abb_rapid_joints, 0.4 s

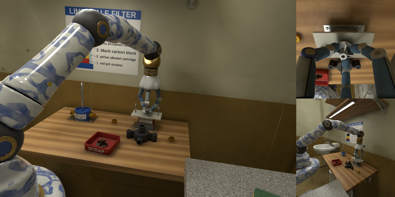R joints 36 44 -1 64 0 72 96, 524 -340 95, -1 0 -100, -67 -74 1, 27, tips 0 -22 147, 16 10 146, -20 13 147. Torso joints 454. Base. Camera -298 -274 414, 95 -7 -32, -5 -100 7
MoveAbsJ [35.7,44.0,-0.6,64.3,0.0,72.2,95.8], vmax, fine, tool0;
g_MoveTo 27.2;
Set_thumb [0.0,-22.5,146.7];
Set_index [15.8,10.2,145.8];
Set_middle [-19.9,12.7,147.0];
Set_torso [454.4];
Set_base [0.0,0.0,0.0];

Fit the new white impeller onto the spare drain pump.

MoveAbsJ [35.6,45.1,-0.7,65.5,0.0,70.1,95.8], vmax, fine, tool0;
g_MoveTo 12.3;
Set_thumb [0.0,-9.7,141.9];
Set_index [2.8,2.0,138.9];
Set_middle [-3.7,1.7,139.2];
Set_torso [453.5];
Set_base [-0.1,0.0,0.0];
